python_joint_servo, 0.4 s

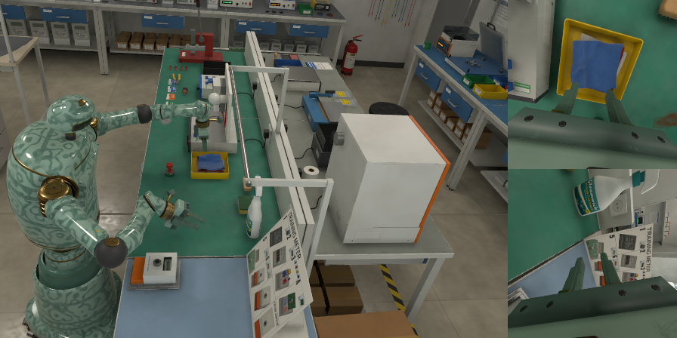R joints 99 53 -98 130 48 -90 27, 576 -200 969, 87 0 -50, 50 -2 87, 30. L joints 86 48 -59 70 113 -123 58, 616 400 934, 10 0 -99, -1 -100 -1, 50. Torso joints 247. Base. Camera 533 -1404 2107, 15 80 -58, 99 -12 9
right.servo_j([1.727, 0.923, -1.707, 2.263, 0.839, -1.570, 0.473])
right.gripper.move(0.030)
left.servo_j([1.503, 0.831, -1.021, 1.220, 1.976, -2.139, 1.020])
left.gripper.move(0.050)
torso.move(0.247)
base.move(0.000, 0.000, 0.000)

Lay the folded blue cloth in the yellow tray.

right.servo_j([1.752, 0.919, -1.687, 2.301, 0.903, -1.628, 0.493])
right.gripper.move(0.061)
left.servo_j([1.498, 0.921, -1.025, 1.402, 2.030, -2.142, 1.120])
left.gripper.move(0.074)
